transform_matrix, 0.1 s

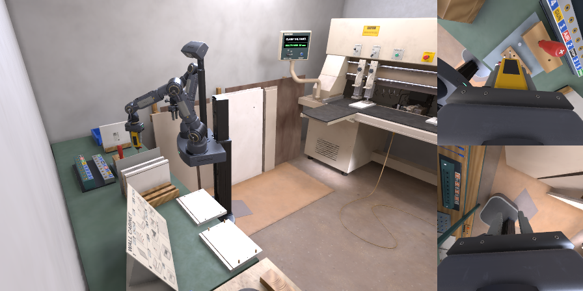R 152 -416 157, 0 0 -100, -71 -71 0, 34. L 473 143 226, 0 0 -100, 90 -44 0, 42. Base. Camera 386 1820 946, -25 -87 -43, -96 28 -1
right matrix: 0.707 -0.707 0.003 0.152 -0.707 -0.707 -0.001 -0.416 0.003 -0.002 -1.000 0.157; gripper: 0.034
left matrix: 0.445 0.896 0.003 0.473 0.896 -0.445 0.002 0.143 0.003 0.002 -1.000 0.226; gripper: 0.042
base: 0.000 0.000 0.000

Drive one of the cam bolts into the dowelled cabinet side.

right matrix: 0.707 -0.707 0.004 0.152 -0.707 -0.707 -0.001 -0.416 0.003 -0.002 -1.000 0.157
left matrix: 0.445 0.896 0.003 0.473 0.896 -0.445 0.002 0.142 0.003 0.002 -1.000 0.227; gripper: 0.032
